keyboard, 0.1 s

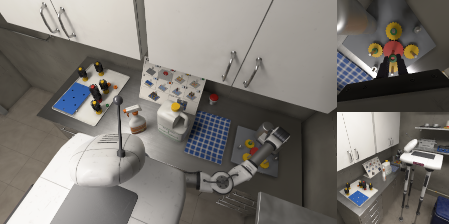R 560 1015 397, 10 99 9, 63 0 -77, 21. Base. Camera 1124, 2 85 53, 100 -3 0

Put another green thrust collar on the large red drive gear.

> f2 w1 x10
